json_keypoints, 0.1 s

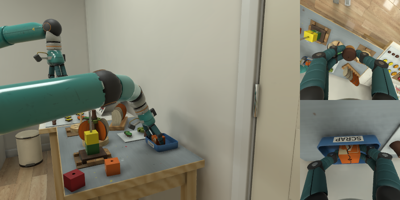R 751 -107 31, 43 -14 -89, 31 95 0, 42, tips 0 -31 145, 12 28 147, -12 28 147. L 467 202 265, 0 0 -100, -10 99 0, 22, tips 0 20 145, 12 -19 146, -12 -20 146. Base. Camera 130 -718 361, 68 71 -18, 72 -69 -2
{"right": {"points": [700.1, -90.5, 137.9, 741.7, -136.7, 30.7, 761.0, -77.9, 30.7], "thumb": [0.0, -30.7, 145.4], "index": [11.5, 28.3, 146.6], "middle": [-11.5, 28.3, 146.8]}, "left": {"points": [467.5, 202.0, 384.8, 465.3, 223.3, 264.9, 469.6, 181.3, 264.8], "thumb": [0.0, 20.3, 144.6], "index": [11.5, -18.6, 145.6], "middle": [-11.5, -19.6, 146.0]}, "base": [0.0, 0.0, 0.000]}

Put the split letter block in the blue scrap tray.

{"right": {"points": [700.1, -90.6, 137.5, 740.6, -139.3, 30.2, 761.7, -75.2, 30.2], "thumb": [0.0, -33.7, 145.4], "index": [11.5, 32.3, 146.5], "middle": [-11.5, 32.3, 146.8]}, "left": {"points": [467.8, 201.7, 384.3, 466.3, 215.8, 264.3, 469.1, 188.2, 264.2], "thumb": [0.0, 6.8, 139.6], "index": [11.5, -8.7, 142.8], "middle": [-11.5, -5.2, 140.5]}}
